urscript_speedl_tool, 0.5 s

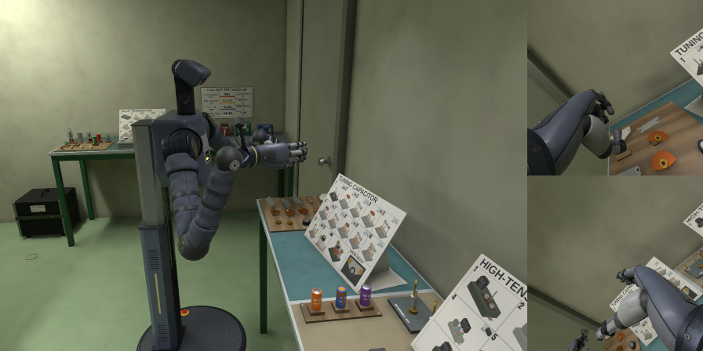R 67 256 1077, 33 4 94, 95 1 -33, 96, tips 15 -12 123, 21 106 124, 4 106 125, -13 107 122, -28 104 102. L 162 475 1585, 44 90 -4, -89 44 -12, 17, tips 17 -25 106, 17 -69 108, 6 -44 74, -9 -40 66, -21 -39 59. Base. Camera 711, 0 32 95, 100 0 0

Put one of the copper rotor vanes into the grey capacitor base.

speedl(in_tool([0.000, 0.000, 0.000, 0.00, 0.00, 0.00]), a=5) # right
rq_move(0) # right
set_thumb([0.000, 0.000, 0.000]) # right
set_index([0.000, 0.000, 0.000]) # right
set_middle([0.000, 0.000, 0.000]) # right
set_ring([0.000, 0.000, 0.000]) # right
set_little([0.000, 0.000, 0.000]) # right
speedl(in_tool([0.006, 0.195, 0.115, -0.40, 0.11, -0.44]), a=5) # left
rq_move(211) # left
set_thumb([0.000, 0.000, 0.000]) # left
set_index([0.000, 0.000, 0.000]) # left
set_middle([0.000, 0.000, 0.000]) # left
set_ring([0.000, 0.000, 0.000]) # left
set_little([0.000, 0.000, 0.000]) # left
set_base([0.000, 0.000, 0.000])
